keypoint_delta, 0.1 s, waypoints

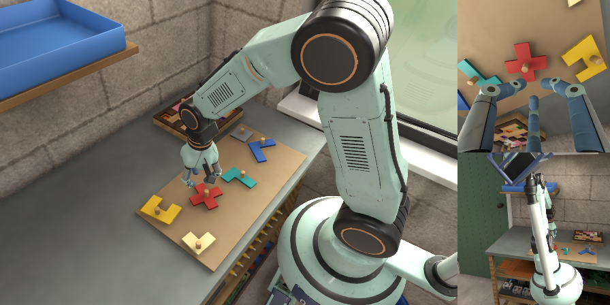R -41 652 575, -3 99 11, -99 -5 16, 29, tips 0 -23 147, 19 11 147, -20 11 147. Base. Camera 737, 5 69 72, 100 -7 0

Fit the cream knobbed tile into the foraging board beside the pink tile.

R506508387497500478513501501t500500500i500500500m500500500 B500500500
